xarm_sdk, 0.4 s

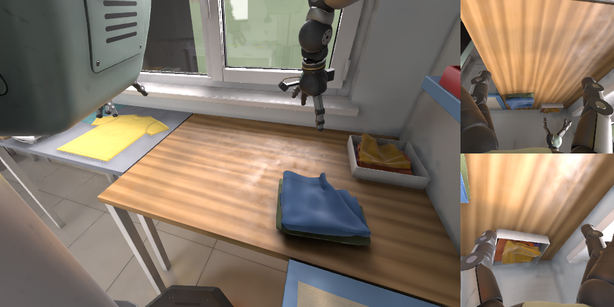R 481 -453 186, 19 -17 -97, 97 16 16, 124, tips 0 -70 146, 23 103 129, 0 71 147, -23 98 133. L 476 134 242, -4 -37 -93, 96 -27 7, 126, tips 0 75 145, 23 -103 129, 0 -74 147, -23 -103 129. Base. Camera -160 -244 482, 81 8 -58, 6 -100 -5
right.set_servo_cartesian([480.9, -453.4, 185.9, 170.6, 11.4, 97.4])
right.set_gripper_position(832)
right.move_thumb(0.0, -70.2, 145.7)
right.move_index(23.0, 102.6, 128.8)
right.move_middle(0.0, 71.1, 146.9)
right.move_ring(-23.0, 97.9, 133.3)
left.set_servo_cartesian([475.6, 134.4, 241.9, 175.7, 21.5, 72.8])
left.set_gripper_position(850)
left.move_thumb(0.0, 75.2, 144.8)
left.move_index(23.0, -102.6, 128.9)
left.move_middle(0.0, -73.9, 146.9)
left.move_ring(-23.0, -102.6, 129.1)
base.move(0.0, 0.0, 0.0)

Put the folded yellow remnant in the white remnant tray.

right.set_servo_cartesian([467.9, -390.4, 192.8, 169.8, 10.2, 104.2])
right.set_gripper_position(850)
right.move_thumb(0.0, -76.2, 144.7)
right.move_index(23.0, 102.6, 128.9)
right.move_middle(0.0, 73.9, 147.1)
right.move_ring(-23.0, 102.5, 128.6)
left.set_servo_cartesian([451.9, 143.1, 268.4, 175.8, 27.0, 72.9])
left.move_thumb(0.0, 75.5, 144.6)
left.move_index(23.0, -101.8, 128.9)
left.move_middle(0.0, -73.8, 147.0)
left.move_ring(-23.0, -101.7, 129.1)
